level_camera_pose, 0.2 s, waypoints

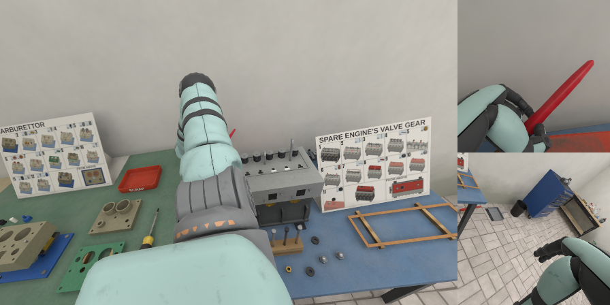R 444 291 -336, 0 100 0, 92 0 39, 81, tips 13 -10 103, 18 89 104, 3 90 105. L -98 510 634, 79 61 5, 18 -15 -97, 4, tips 18 -28 89, 15 -50 91, 5 -38 52. Base. Head 80 39. Camera 1364, -9 64 76, 99 14 0
R611573166500600500592500539081t500500500i500500500m500500500 L475628408579561505518485403004t500500500i500500500m500500500 B500500500 E500500

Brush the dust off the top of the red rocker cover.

L474629412581555519536479409000t501482490i503516490 B500500499
